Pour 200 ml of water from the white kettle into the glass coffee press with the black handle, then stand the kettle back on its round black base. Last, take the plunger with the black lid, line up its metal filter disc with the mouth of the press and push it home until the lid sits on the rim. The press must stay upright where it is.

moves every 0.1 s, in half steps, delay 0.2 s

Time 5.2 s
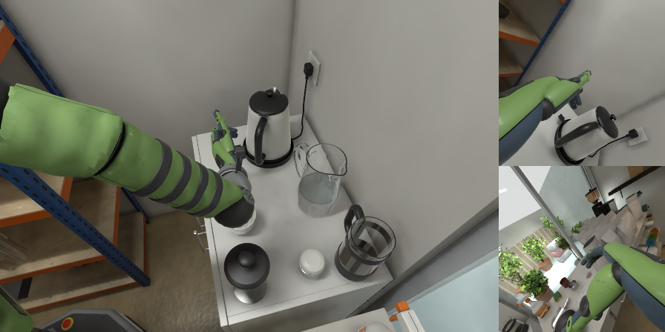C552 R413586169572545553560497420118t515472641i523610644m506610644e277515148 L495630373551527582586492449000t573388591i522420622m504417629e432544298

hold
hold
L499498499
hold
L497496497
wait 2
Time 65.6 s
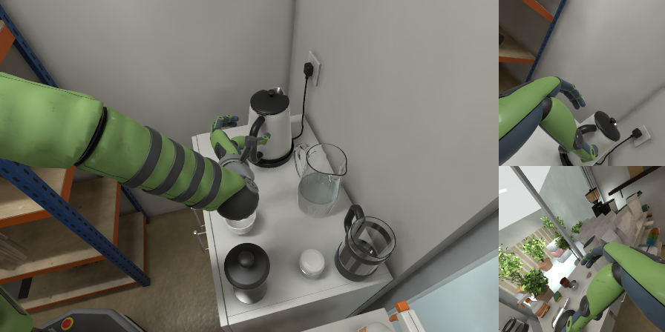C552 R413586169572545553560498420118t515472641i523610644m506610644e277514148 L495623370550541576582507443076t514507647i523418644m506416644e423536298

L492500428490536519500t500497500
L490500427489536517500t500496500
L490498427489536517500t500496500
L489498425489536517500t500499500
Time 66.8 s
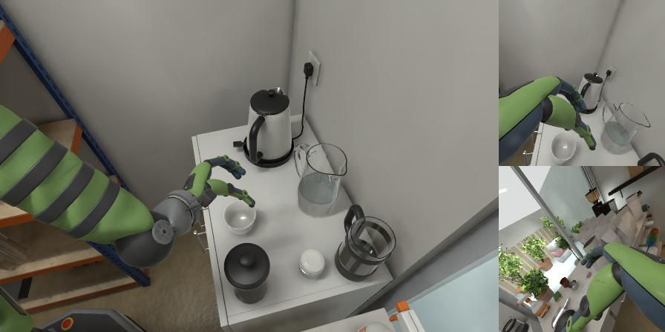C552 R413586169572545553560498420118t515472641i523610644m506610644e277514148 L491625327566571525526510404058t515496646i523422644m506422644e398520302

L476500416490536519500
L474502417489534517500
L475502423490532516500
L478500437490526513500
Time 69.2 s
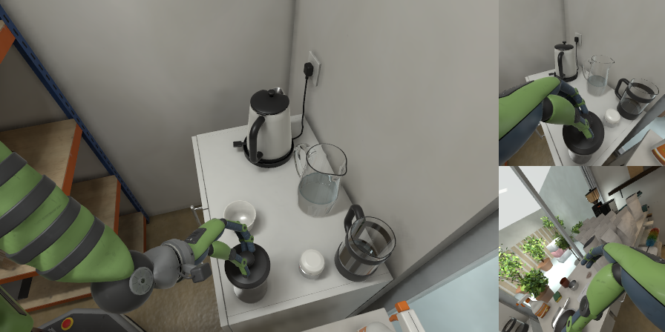C552 R413586169572545553560497420118t515472641i523610644m506610644e277514148 L492641298554584493487500401030t515480647i523435644m506435644e403521298

Li497522491m499512495
Li498523491
hold
hold
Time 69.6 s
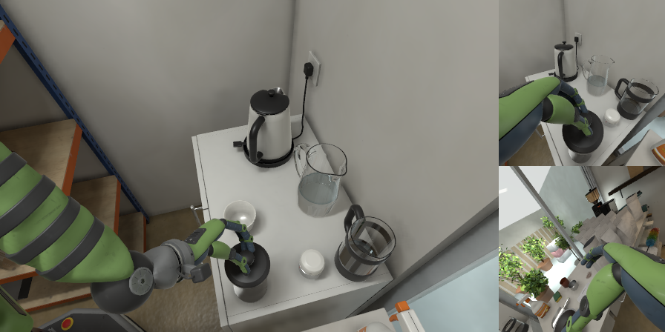C552 R413586169572545553560498420118t515472641i523610644m506610644e277514148 L492641298554584493487500401026t515476647i522435644m506435644e403521298

L499480501
L504460501
L518434504
L533418506500502497500
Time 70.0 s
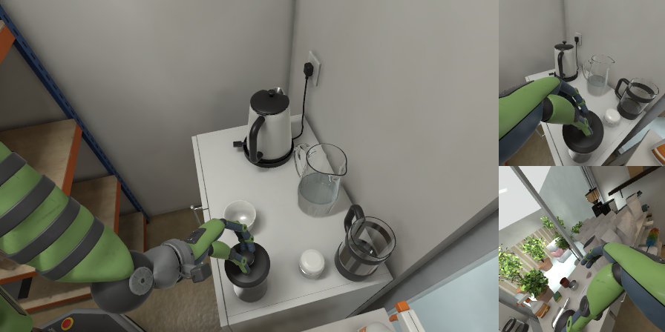C552 R413586169572545553560498420118t515472641i523610644m506610644e277514148 L492640298553584493487500401026t514476647i524435644m505435643e403521298

L548410510
L555410512
L560414513501502499500t506465496
L562414513
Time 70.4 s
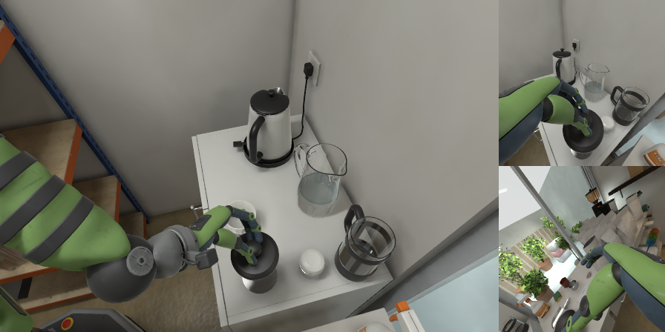C552 R413586169572545553560497420118t515472641i523610644m506610644e277514148 L499626299554584493486500401026t513476647i524435644m505434643e396518301

L564416514500504497500
L565416513
L567418514500504497500
L570420514
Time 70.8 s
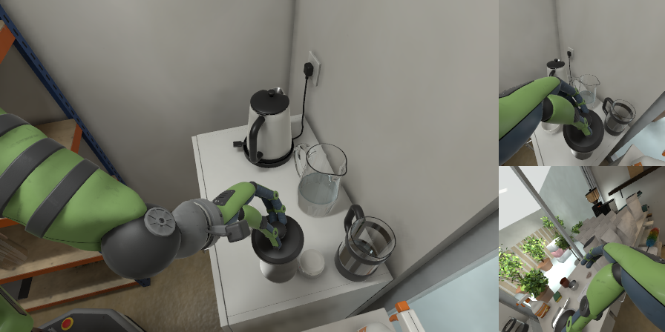C552 R413586169572545553560497420118t515472641i523610644m506610644e277514148 L510612302554584492485500401026t514476647i524435644m505434643e395518301

L572424514
L577430516501502496500
L582438515
L587448520501504496500
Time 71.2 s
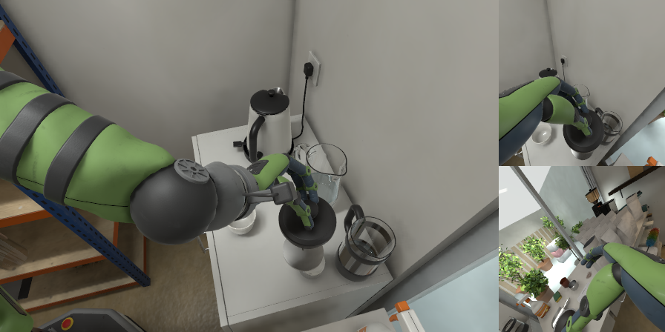C552 R413586169572545553560497420118t515472641i523610644m506610644e277514148 L523599304555583491484500401026t514476647i524435644m505434643e400520299

L592462519t506465496i496523491
L595474519
L598486519500502497500
L592494519
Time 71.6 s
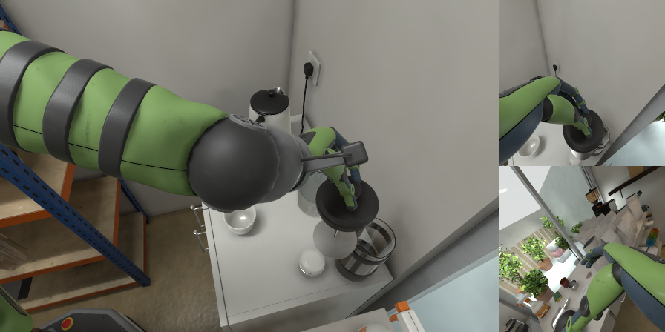C552 R413586169572545553560497420118t515472641i523610644m506610644e277514148 L539591307555583491482501402026t514476647i524435644m505435643e411525296

L577504516
L555514512500502497500
L531522508
L513526504
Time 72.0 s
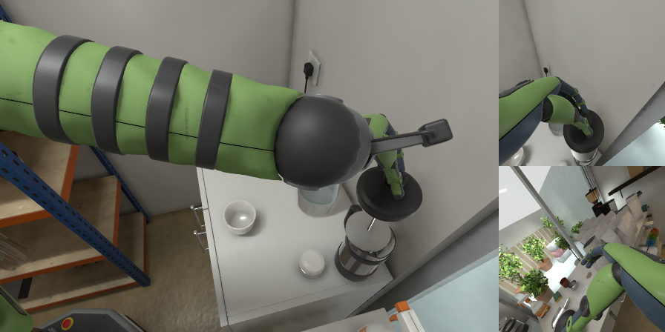C552 R413586169572545553560497420118t515472641i523610644m506610644e277514148 L555591310556582490481501402026t515476647i524435644m505435643e423534293

L504518501
L499508499501500499500
hold
L496496499m501512496
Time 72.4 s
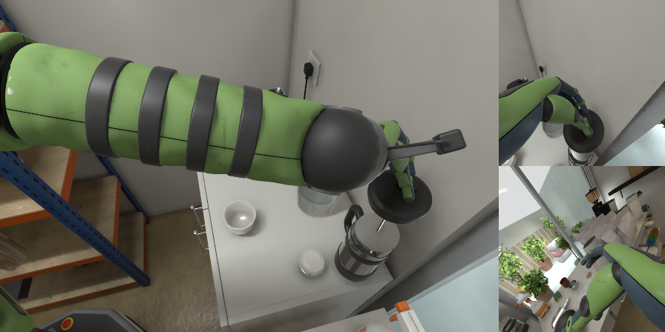C552 R413586170572545553560497420118t515472641i523610644m506610644e277514148 L558595311556582490480501402026t515476647i524435644m505435643e425536293

hold
hold
hold
L496496499
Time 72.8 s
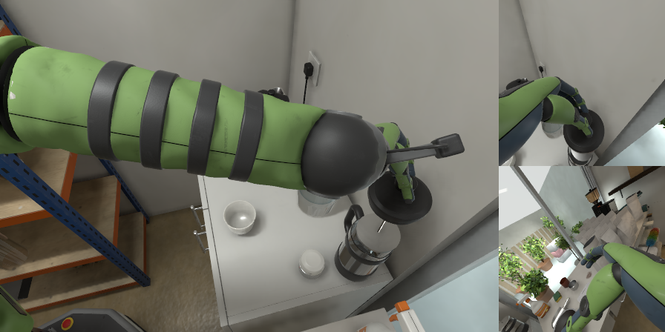C552 R413586169572545553560497420118t515472641i523610644m506610644e277514148 L558595311556582490480502402026t515476648i524435644m506435644e425536293

L491498497
L491502497
L491506497
L496508499
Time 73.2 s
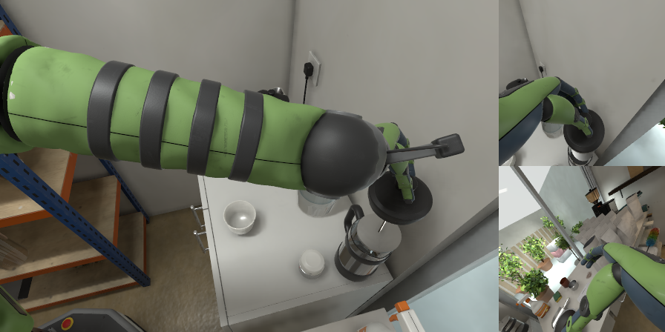C552 R413586169572545553560497420118t515472641i523610644m506610644e277514148 L558595311556582490480502402026t515476648i524435644m506435644e425536293

L496510499
L496510499
L496510499
L496508499
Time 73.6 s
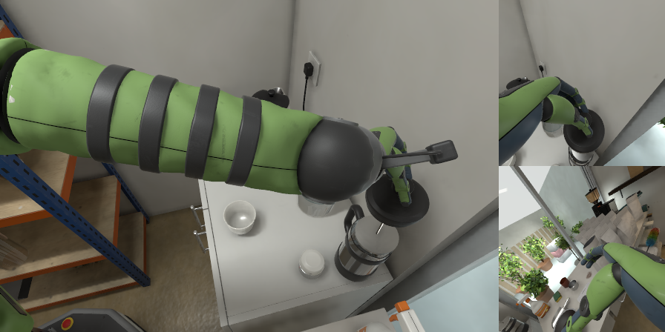C552 R413586169572545553560497420118t515472641i523610644m506610644e277514148 L557597310556582490480502402026t515476648i524435644m506435644e425536293

L496508499
L496510499
L497496500
hold
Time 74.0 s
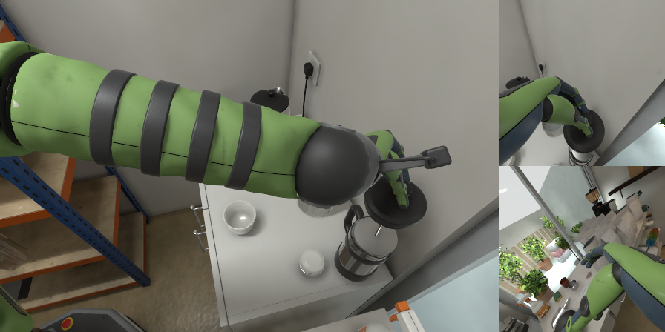C552 R413586169572545553560497420118t515472641i523610644m506610644e277514148 L557599310557582490480502402026t515476648i524435644m506435644e425536293

hold
hold
hold
hold
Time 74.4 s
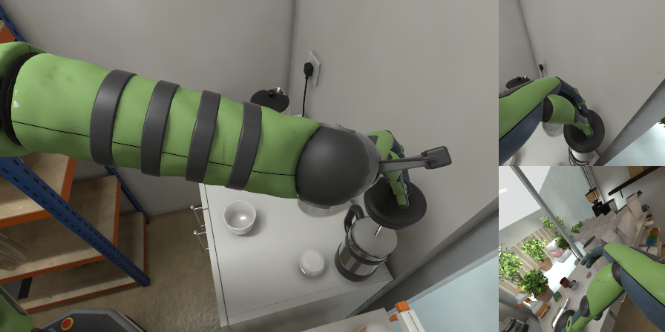C552 R413586169572545553560498420118t515472641i523610644m506610644e277514148 L557599310556582490480502402026t515476648i524435644m506435644e425536293

hold
L493496499
L489494500
hold
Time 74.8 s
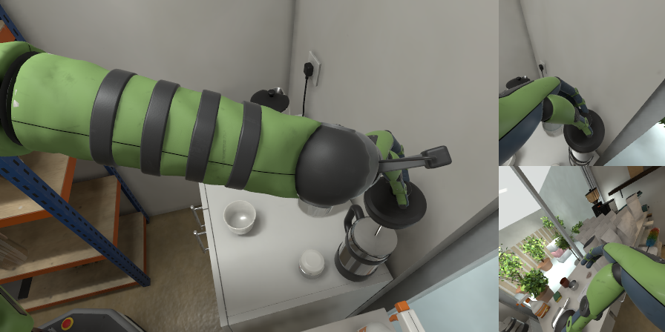C552 R413586169572545553560497420118t515472641i523610644m506610644e277514148 L557599310556582490480502402026t515476648i524435644m506435644e425536293

L492496500500500500500t505465496m500511497
L496504499
L496508499
L497510500
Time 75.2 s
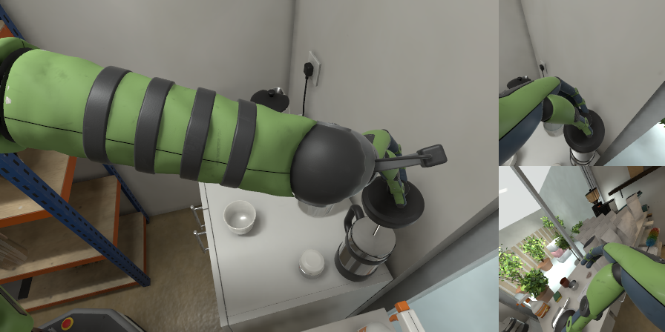C552 R413586169572545553560497420118t515472641i523610644m506610644e277514148 L556598311556582490480502402026t516476648i524435644m506434644e424535293

L497508500
L497506500
hold
hold
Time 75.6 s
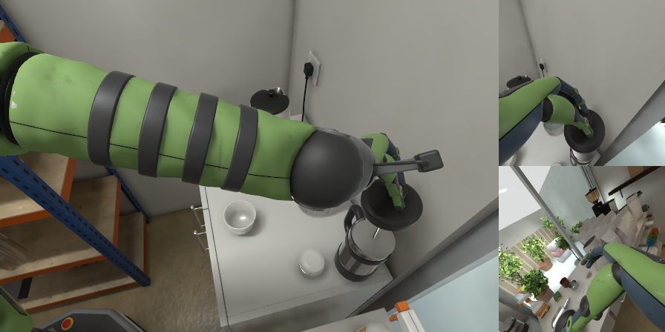C552 R413586169572545553560497420118t515472641i523610644m506610644e277514148 L556600311556582490480502402026t516475648i524435644m506434644e424535293

hold
L503512500500500503500
L510530501499500507500
L516548501499500510500
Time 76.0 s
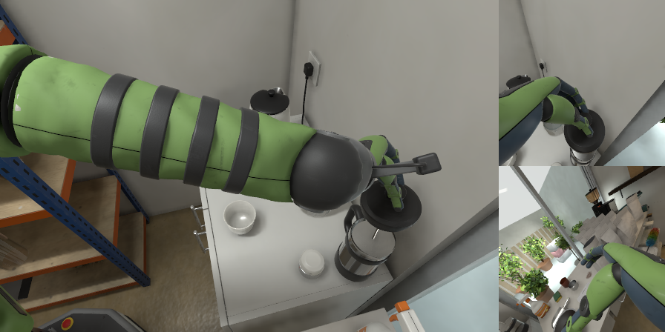C552 R413586169572545553560497420118t515472641i523610644m506610644e277514148 L556601311556582490480502402026t516475648i524435644m506434644e425536293

L520556502499500510500
L517558503499500510500
L514560503499500507500
L508562500499500504500
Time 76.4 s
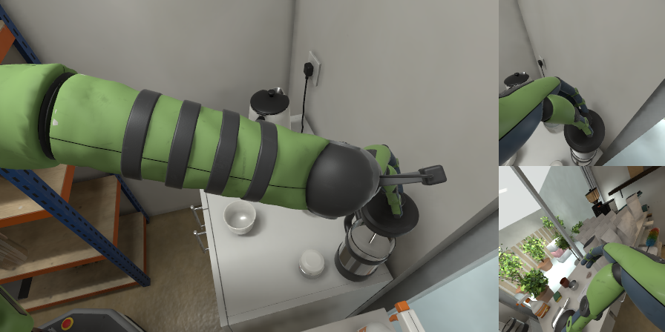C552 R413586169572545553560497420118t515472641i523610644m506610644e277514148 L559610311551585489480500402026t516475648i524435644m506434644e431542293

L503564500500500503500
L497564500
L496562499
L496556499
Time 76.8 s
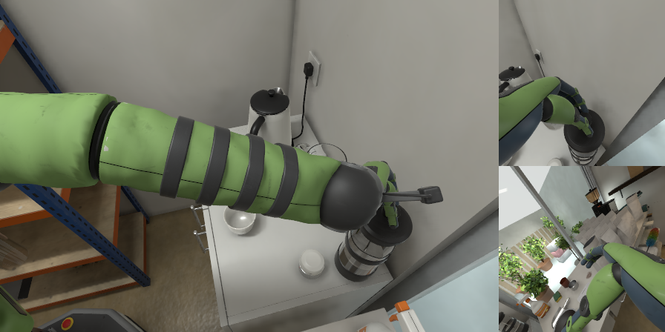C552 R413586169572545553560497420118t515472641i523610644m506610644e277514148 L560621311548587489480499402026t516475648i524435644m506434644e435547292

L497544500
L497526500
hold
hold
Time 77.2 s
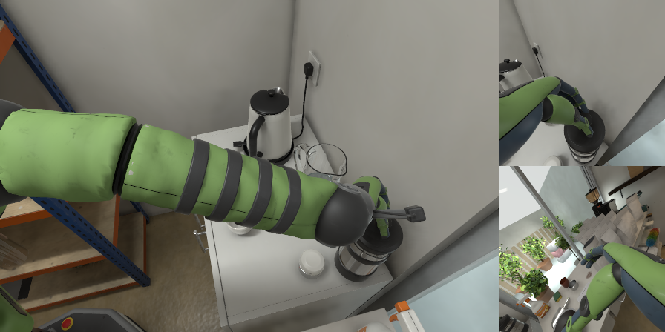C552 R413586169572545553560497420118t515472641i523610644m506610644e277514148 L560631311548587489480499402026t516475648i524435644m506434644e437550292

hold
hold
hold
hold
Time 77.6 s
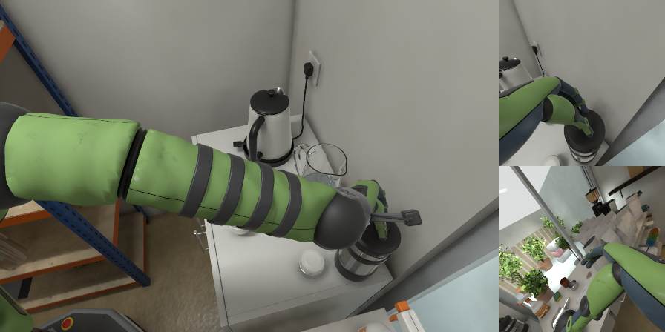C552 R413586169572545553560497420118t515472641i523610644m506610644e277514148 L560632311548587489480499402026t516475648i524435644m506434644e437550292

hold
hold
L499498499
L499502499
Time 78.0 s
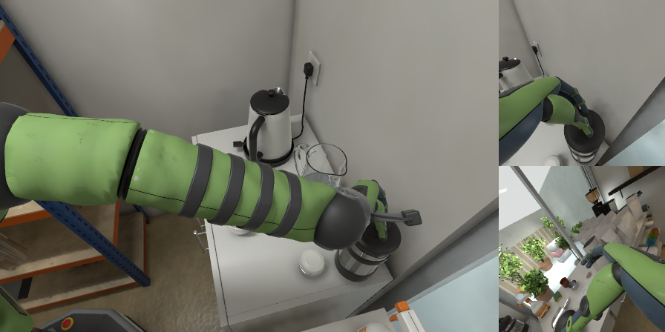C552 R413586169572545553560497420118t515472641i523610644m506610644e277514148 L560632311548587489480499402026t516475648i524435644m506434644e437550292

L497508497
L496510499
L496510499
L497510500
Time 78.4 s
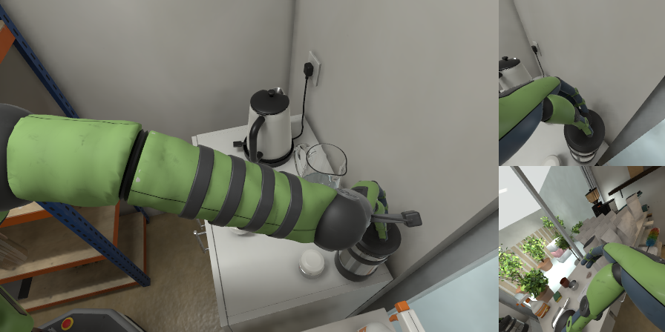C552 R413586169572545553560497420118t515472641i523610644m506610644e277514148 L560633311548587489480499402026t516475648i524435644m506434644e438550291

L497510500
L497512500
L497512500
L497516500
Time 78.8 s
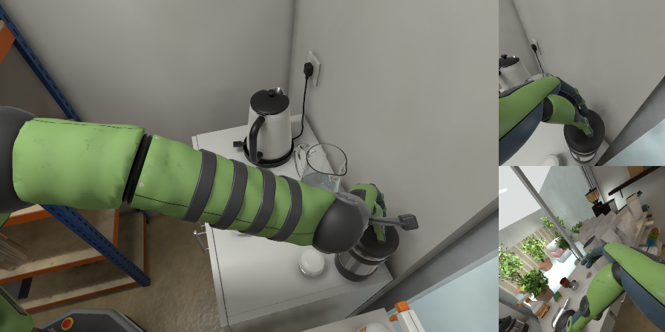C552 R413586169572545553560497420118t515472641i523610644m506610644e277514148 L560635311548587489480499402026t516476648i524435644m506435644e438551291

L497498500
hold
Lt503466495
L497498500
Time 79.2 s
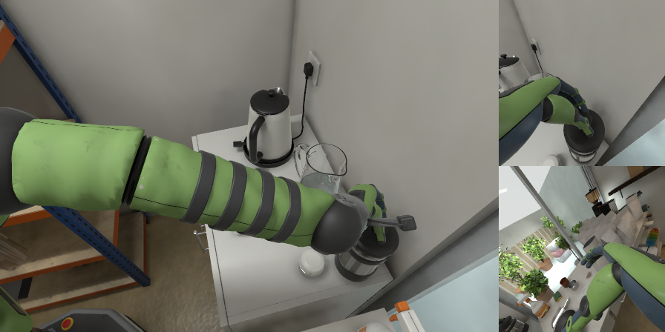C552 R413586169572545553560497420118t515472641i523610644m506610644e277514148 L560635311549587489480499402026t516476648i524435644m506435644e438551291

hold
hold
Lt502476499i497516495m500508498
Lt501493500i499505498m500502499
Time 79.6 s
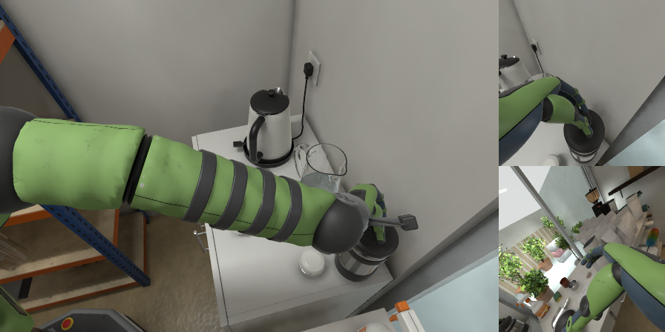C552 R413586169572545553560497420118t515472641i523610644m506610644e277514148 L560635311548587489480499402026t516476647i524435644m506435644e438551291

Lt500501500i500499500m500499500
Lt500501500i500499500m500499500
Lt500502500i500499500m500498500
Lt500502500i500498500m500498500
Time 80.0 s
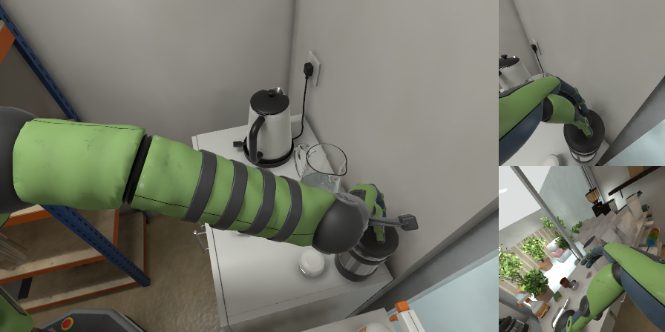C552 R413586169572545553560497420118t515472641i523610644m506610644e277514148 L560635311548587489480499402030t515478647i524433644m506433644e438551291

Lt500508500i500495500m500494500
Lt500515499i499491499m500491499
Lt500512499i499494499m500495499
Lt500506500i499499500m500499500
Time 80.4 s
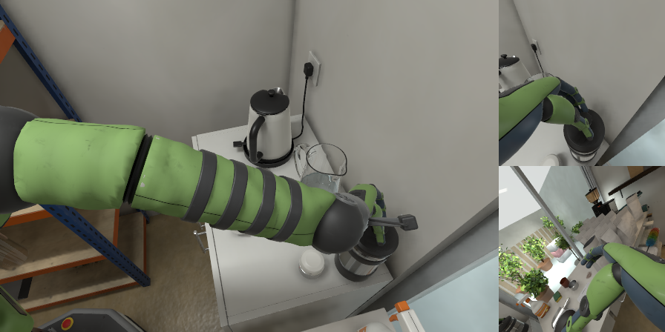C552 R413586169572545553560497420118t515472641i523610644m506610644e277514148 L560635311548587489480499402040t515484647i524429644m506428644e438551291

L496492499t499496500i500504500m500504500
L494474500i500505500m500505500
L487450502t500505499i500496500m500496500
L475422506t500513498i500488500m500488500
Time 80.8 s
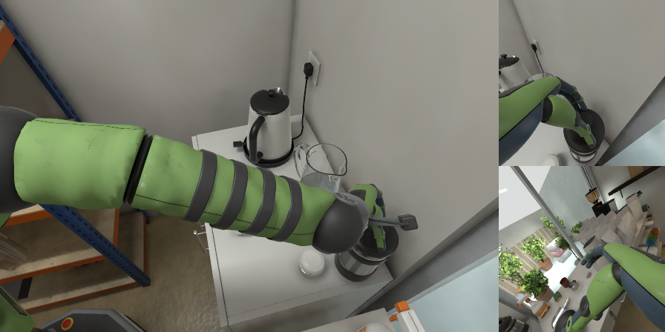C552 R413586169572545553560497420118t515472641i523610644m506610644e277514148 L560635311548587489480499402048t515490646i523427644m506427644e438550292

L461404509t500503500i500499500m500498500
L449398509t500503500i500498500m500498500
L446402509t500504499i500497500m500497500
L452420509t500511498i500489500m500490500
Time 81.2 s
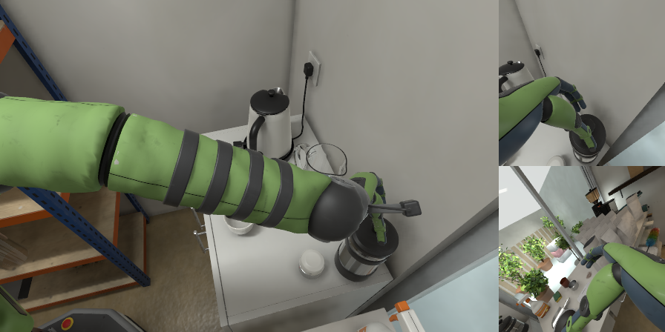C552 R413586170572545553560497420118t515472641i523610644m506610644e277514148 L556622312548587489480499402059t515496646i523422644m506422644e431542294

L465442508t500511498i500489500m500489500
L479468505i500492500
Lt500504499
hold
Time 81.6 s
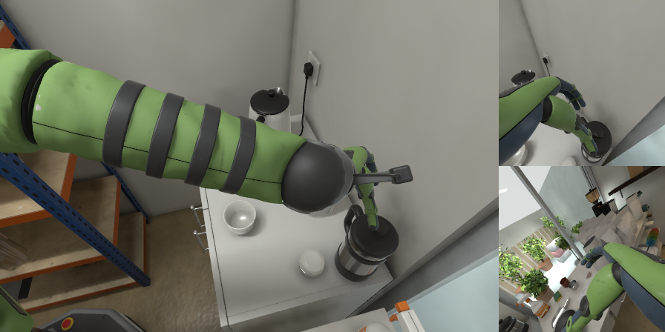C552 R413586169572545553560497420118t515472641i523610644m506610644e277514148 L549609314549587489480499402081t515507644i523411644m507411644e423535297

L497496500
hold
hold
hold
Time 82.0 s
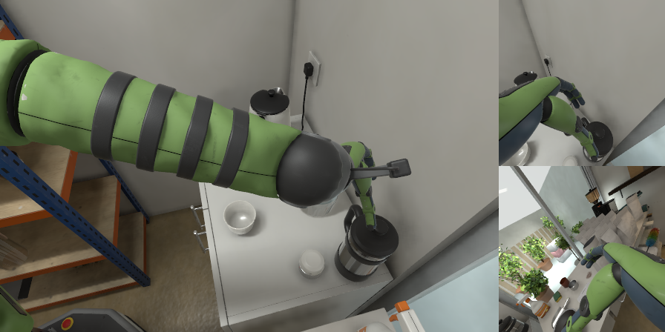C552 R413586169572545553560498420118t515472641i523610644m506610644e277514148 L548609314548587489480499402085t515509643i523409644m507409644e423535297

hold
hold
hold
hold
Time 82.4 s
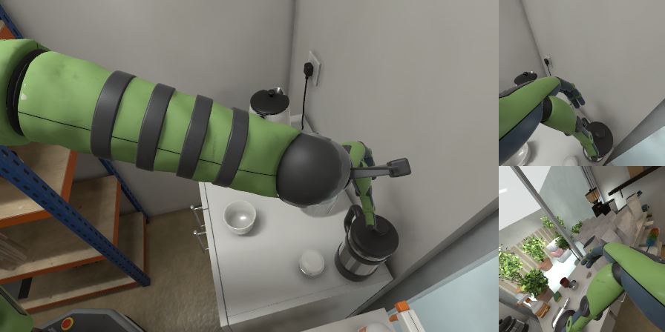C552 R413586169572545553560497420118t515472641i523610644m506610644e277514148 L548609314548587489480499402085t515509643i523409644m507409644e423535297

hold
hold
hold
hold
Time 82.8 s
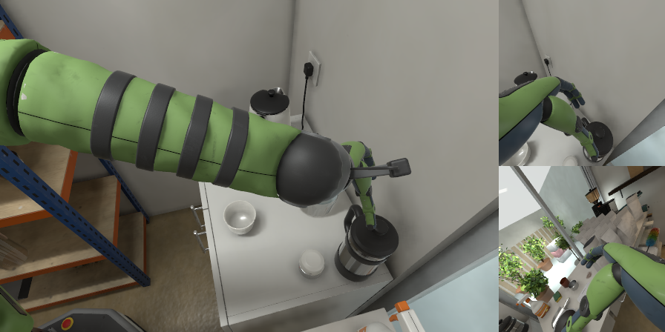C552 R413586169572545553560497420118t515472641i523610644m506610644e277514148 L548609314548587489480499402085t515509643i523409644m507409644e423535297

done
